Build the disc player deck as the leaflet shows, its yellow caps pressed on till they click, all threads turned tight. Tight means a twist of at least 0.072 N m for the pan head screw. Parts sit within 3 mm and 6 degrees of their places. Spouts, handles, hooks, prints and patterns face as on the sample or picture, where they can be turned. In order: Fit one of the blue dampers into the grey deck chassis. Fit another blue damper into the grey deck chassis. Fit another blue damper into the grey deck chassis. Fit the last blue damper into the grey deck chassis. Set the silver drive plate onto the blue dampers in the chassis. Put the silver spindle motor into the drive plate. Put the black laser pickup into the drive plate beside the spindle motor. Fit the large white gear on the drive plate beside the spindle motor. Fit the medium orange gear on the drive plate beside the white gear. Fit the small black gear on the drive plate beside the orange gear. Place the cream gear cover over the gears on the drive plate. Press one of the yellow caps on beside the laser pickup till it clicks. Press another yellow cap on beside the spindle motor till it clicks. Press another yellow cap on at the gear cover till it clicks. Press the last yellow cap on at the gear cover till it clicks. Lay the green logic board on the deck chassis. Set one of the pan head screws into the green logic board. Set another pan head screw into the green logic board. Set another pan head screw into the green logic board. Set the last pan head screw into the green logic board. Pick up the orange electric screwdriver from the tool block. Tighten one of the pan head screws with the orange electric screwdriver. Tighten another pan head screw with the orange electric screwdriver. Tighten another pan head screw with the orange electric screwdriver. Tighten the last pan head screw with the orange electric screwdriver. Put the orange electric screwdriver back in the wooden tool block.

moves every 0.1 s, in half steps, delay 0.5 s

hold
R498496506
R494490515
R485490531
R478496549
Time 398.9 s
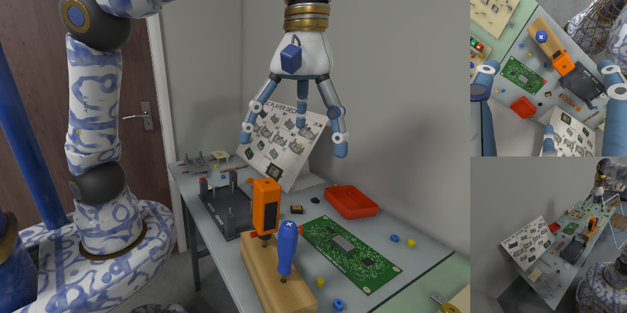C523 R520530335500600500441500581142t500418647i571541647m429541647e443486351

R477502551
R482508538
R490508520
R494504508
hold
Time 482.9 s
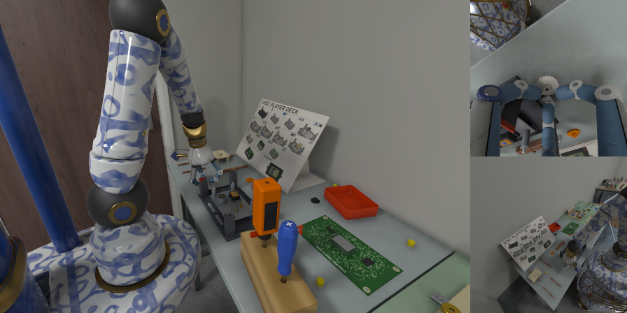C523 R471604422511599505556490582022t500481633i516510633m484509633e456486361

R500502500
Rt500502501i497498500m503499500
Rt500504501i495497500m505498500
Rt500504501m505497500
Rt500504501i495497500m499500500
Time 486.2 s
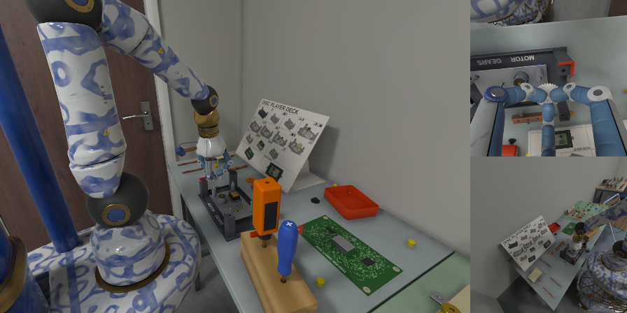C523 R483590402505599510504489599008t500488632i510505632m488507632e433482346

R502518494
hold
hold
hold
R502506501496500498500
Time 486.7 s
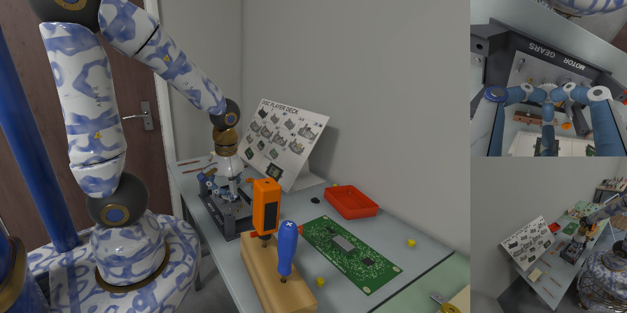C523 R492596386502599513465489593008t500488632i510505632m487506632e438482346

R501510503494500500500
R501512503
R500514500
R498520499
R500524500
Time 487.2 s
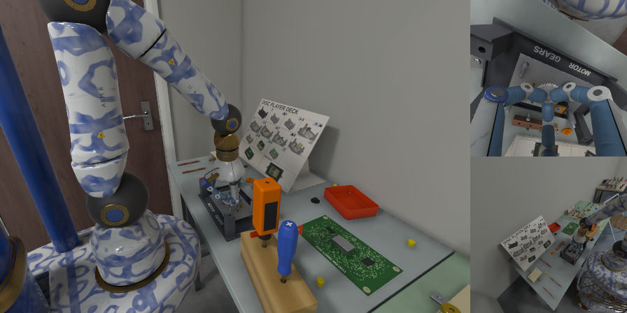C523 R492597386501599512463489592008t500488632i510505632m487506632e439482347

R500520500
R500516500i496497496m504498498
Rt500501499i498499499m501499499
R500504500t500499500i501500500m499500500
Rt500498500i501501500m499501500
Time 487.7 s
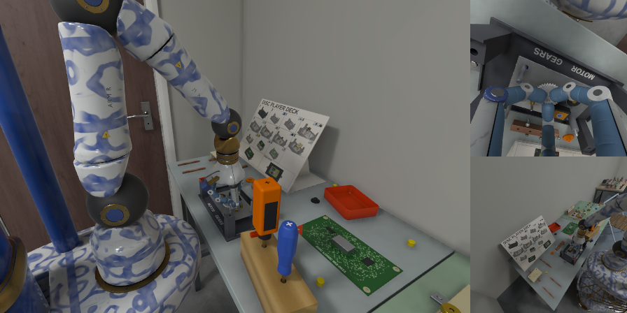C523 R492602386501600510463492593009t500488632i510505632m487506632e444482348

Rt500498500i502501500m499501500
Rt500497500i502501500m498501500
Ri502501500m498501500
Rt500497501
hold
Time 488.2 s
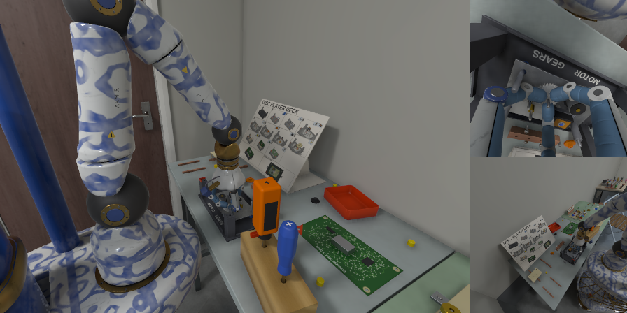C523 R492604386501600510463492593011t500487631i511505632m486507632e446482349

hold
R500484500
R504468502499502502500
R516456513499510502500i502501500m501500500
R535458530497522503500t500497500i504503500m499502500
R558474548497534503500i504503500
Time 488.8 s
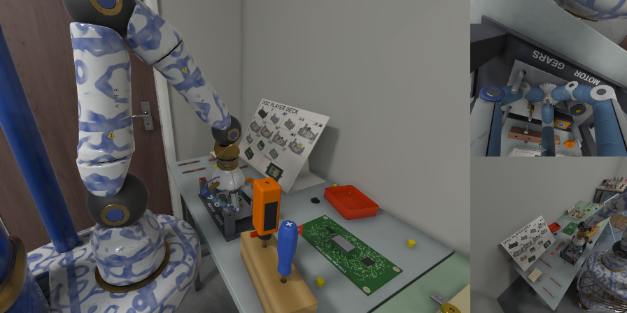C523 R492604386501600510463492593016t500484631i513506632m484508632e446482349

R575492564496544505500t500497500m498502500
R575504574496550505500i502502500
R565506583497552503500e589526541
R546506593496554500500
R530504599496556500500
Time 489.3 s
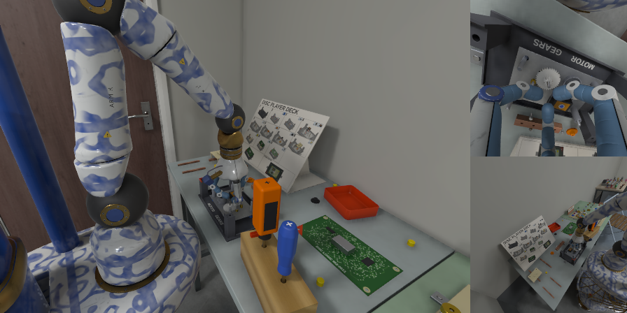C523 R497596390501600508474493596020t500482632i515508632m484509632e447482349

R508504605496554500500
R496506604497550501500
R489516595497544501500
R489526578498536499500
R491532548500522500500
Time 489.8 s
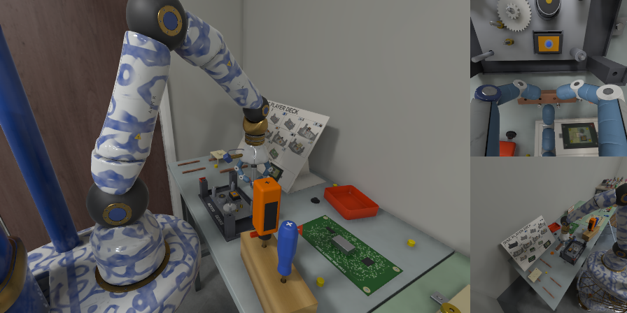C523 R513597411500600503519497598025t500480632i518510632m482510632e468489362

R496530520500510500500
R498520504
hold
hold
hold
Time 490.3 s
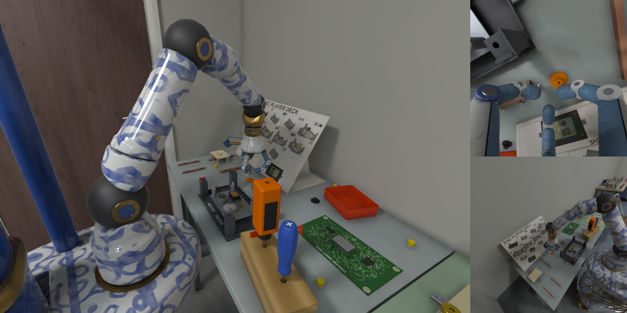C523 R512601435499600499555501583025t500480632i518510632m482510632e474498377

R502512501503500499500
R501524503
R500528500503500499500
R500524500
hold
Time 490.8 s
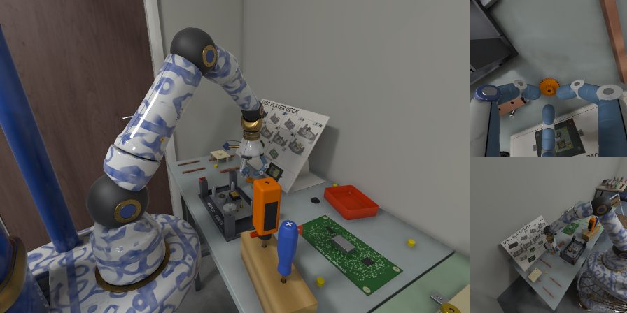C523 R512604436499600499557501582025t500480632i518510632m482510632e475499378

R500504500
hold
Rt500505500i496498500m504498500
hold
hold
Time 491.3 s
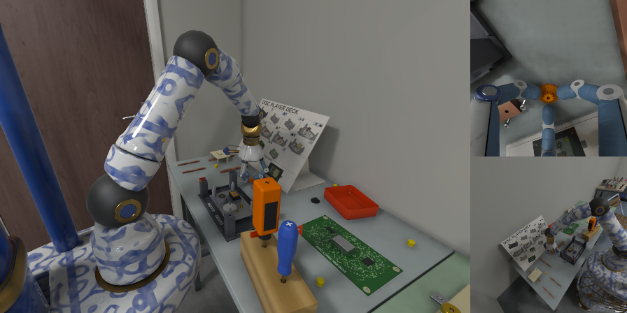C523 R512610436500600501557499582025t500480632i518510632m482510632e476500380

Rt500503500i496498500m504498500
Rt500503501i496498501m504498501
Rt500503501i496498501m504498501
Rt500504500i498499500m504497500
Rt500500499i498499498m502499498
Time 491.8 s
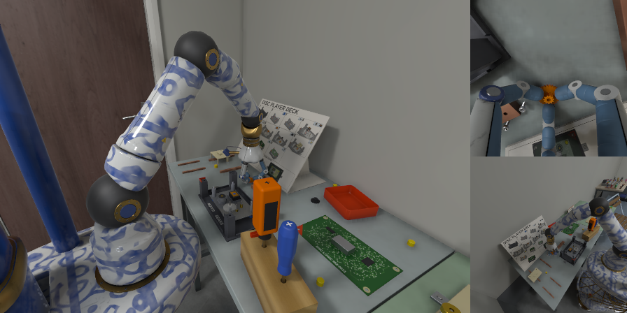C523 R512610436500600501557499582017t500484632i515509632m486508632e476500380

Rt500502497i496497496m504498496
Rt500504496i493496494m506496494
Ri493496495
Rt500504498m506496496
Ri494497497m506497497
hold
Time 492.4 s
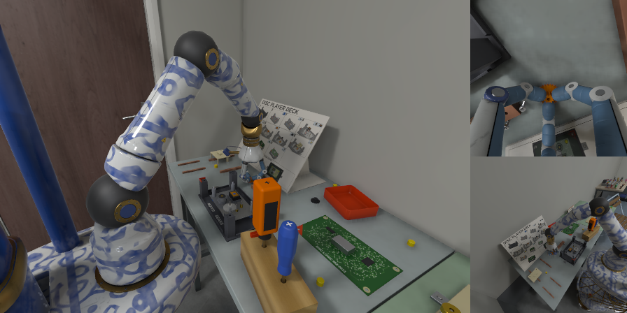C523 R512610436500600501557499582010t500487633i512507633m489507633e476500380

hold
R500484500
R501464498
R498438488500504500500
R494422474500508500500
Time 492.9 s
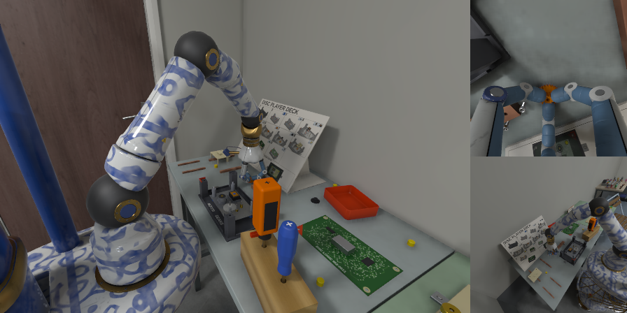C523 R512610436500600501557499582009t500487632i511506632m489506632e476500380

R485424448500516500500
R478442424499522502500
R474466405499528502500
R475486399499532502500
R472496395499534502500
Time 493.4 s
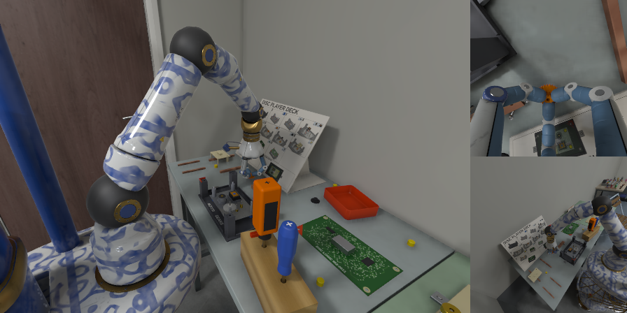C523 R512601435500600501559499581009t500487632i511506632m490506632e472495375

R473500393499534502500
R472502395497532501500
R474506401497530501500
R475512409497528501500
R480520423499524502500
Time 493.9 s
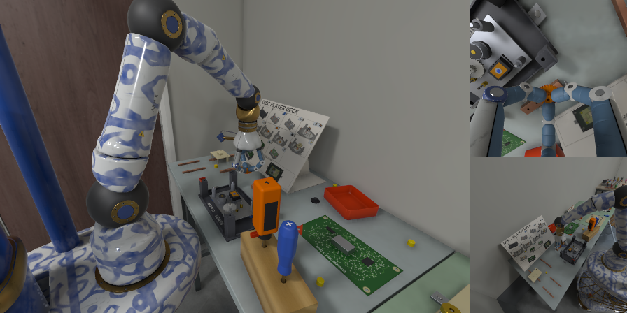C523 R506590413500600502576499565009t500487632i511506632m490506632e457485359

R486526449497516501500
R494528474
R498520490498502499500
hold
hold
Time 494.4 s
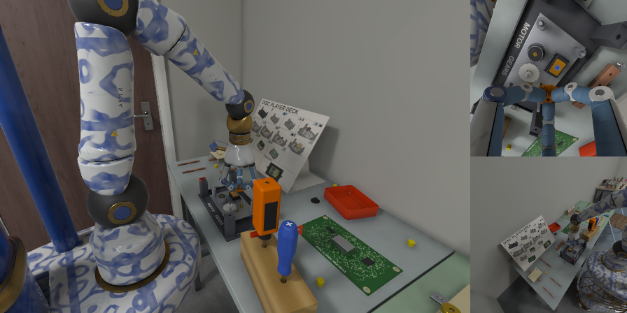C523 R499592388500600501590499543009t500487632i511506632m490506632e444482348

hold
hold
R501506503
R503514503
R501520503
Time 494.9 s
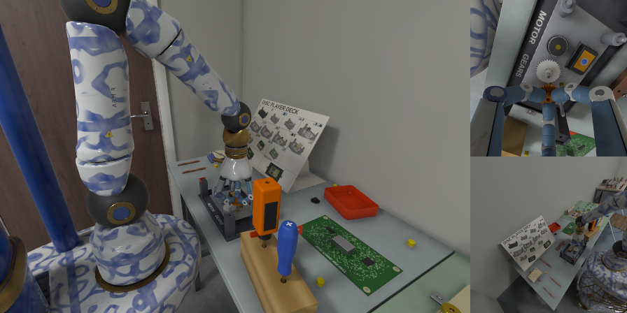C523 R498597383500600501592499538009t500487632i511506632m490506632e445482348

R500524500i495496496m505496496
R500524500
R500520500t500503498i496497497m504497497
R500512500t500501499i498499499m502499499
Rt500499500i500501500m500501500
Rt500499500i501501500m499501500
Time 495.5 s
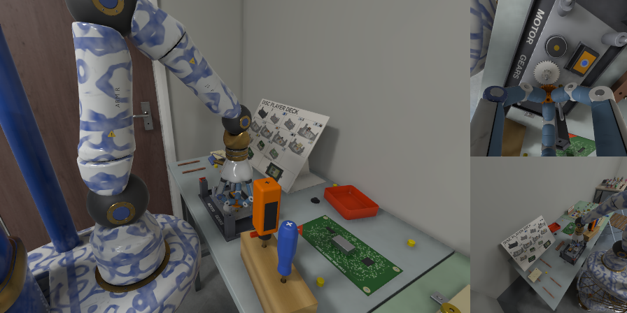C523 R498600383500600500592500538009t500487632i511506632m489506632e448482350

Rt500498500i502501500m498501500
Rt500498500i502501500m498501500
Rt500498500i502501500m498501500
Ri501501500
hold
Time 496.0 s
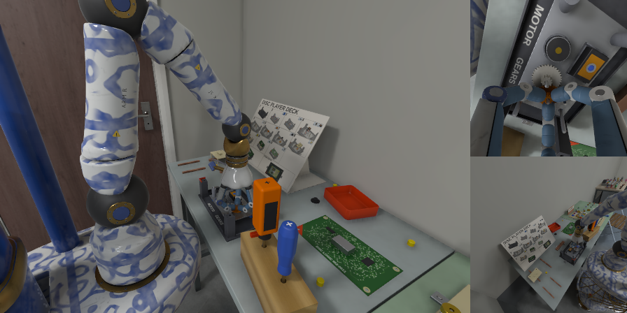C523 R498603383500600500592500538011t500486632i512507632m489506632e450483351

hold
R500484500
R502466501499498502500
R514446504499488502500
R533436509500476500500t500499500i501501500m499501500
R558452516500456500500t500499501m499501501
R578480521498440499500
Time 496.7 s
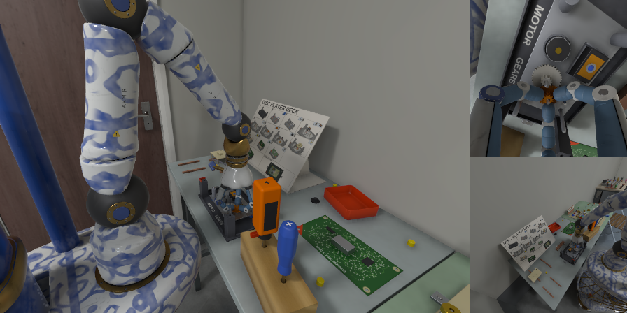C523 R498603383500600500592500538016t500484632i514508632m486508632e449483350

R590502524498434499500i501500501
R588508523500434500500m499500500
R588508523500432500500
R588508523501432498500
R589508526501432498500
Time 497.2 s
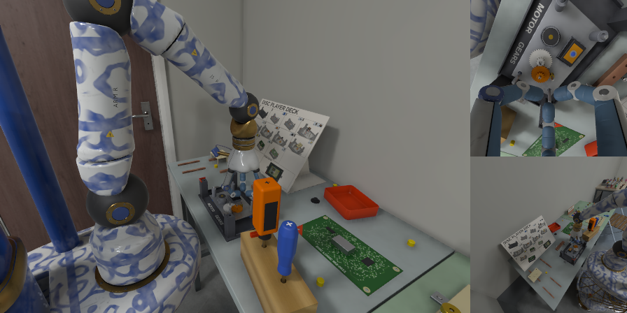C523 R506591385500600500581500559018t500483632i514509632m485508632e451483351

R587508525501432498500
R587510525501432498500
R588510523501432498500
R588514523501432498500
R585518524501434498500
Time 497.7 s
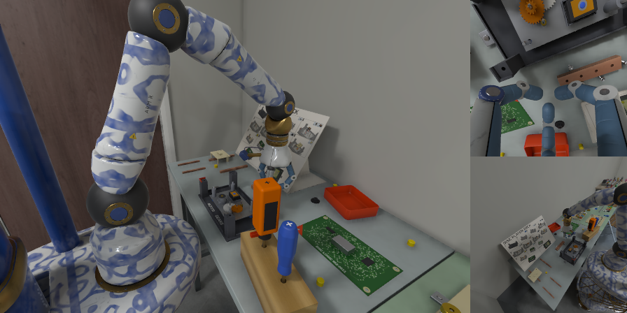C523 R529592392499600500533501594019t500483633i515509633m485509633e471490358

R573528522501442498500
R560538516501454498500
R537540511501472498500
R517536505501486498500
R504522502
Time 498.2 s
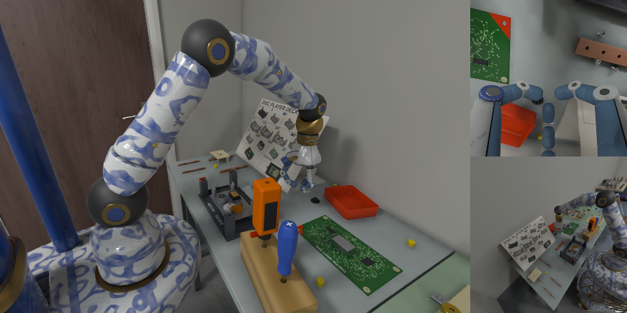C523 R552595398499600499473500596019t500483633i515509633m485509633e490502362

hold
hold
hold
hold
R502512501
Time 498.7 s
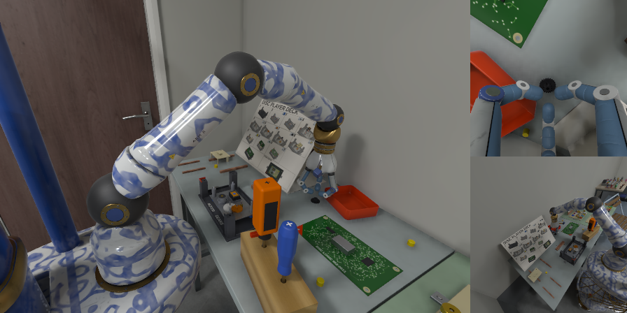C523 R563604401499600499446500584019t500483633i515509633m485509633e499511363

R502524501503500499500
R500526500
R499520497
R500512500
R500506500
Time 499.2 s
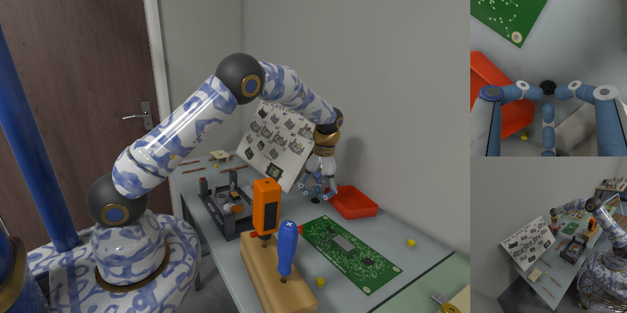C523 R563605401500600499446500584019t500483633i515509633m485509633e499511363

hold
Rt500503500i497499500m503499500
Rt500505500i496498500m504498500
Ri496498500m504498500
Rt500504500i496497500m504498500
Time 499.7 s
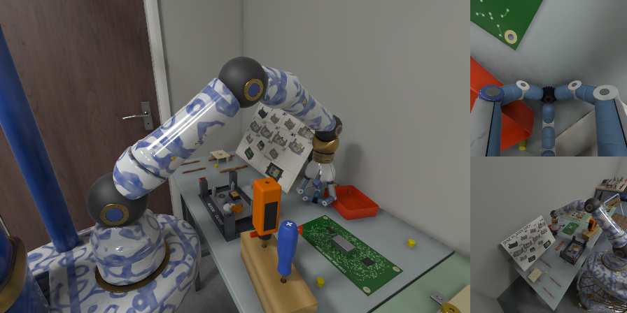C523 R563610401500600500446500584019t500483633i515509633m485509633e500512363

Rt500499500i498499500m500500499
Rt500501499i498498498m503498498
Rt500503497i495497496m505497496
Rt500505496i494496495m508496495
Rt500505497
Ri494497496m506496496
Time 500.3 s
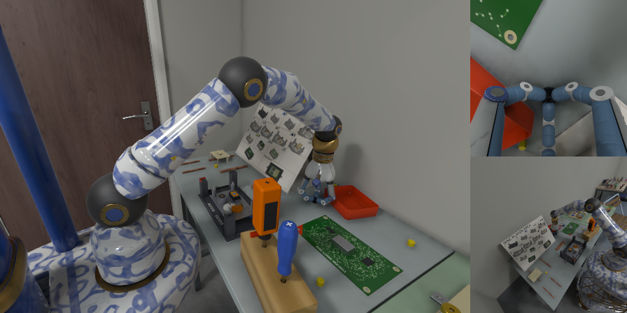C523 R563610401500600500446500584010t500487633i511507633m488507633e500512363

hold
hold
R500482500
R494462498500502500500
R474444494500506500500
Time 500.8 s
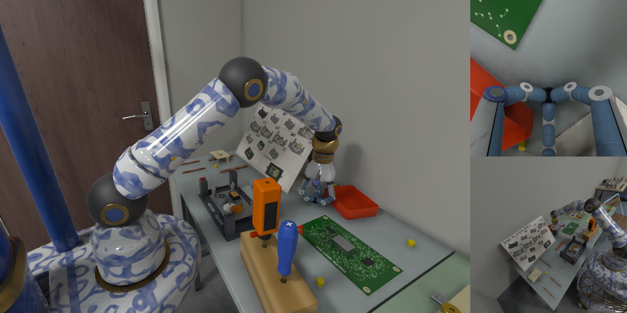C523 R563610401500600500446500584009t500488631i511505632m489507632e500512363

R451436488500510500500
R421448482500514500500
R401468478499518502500
R391482476499520502500
R391484476499522502500
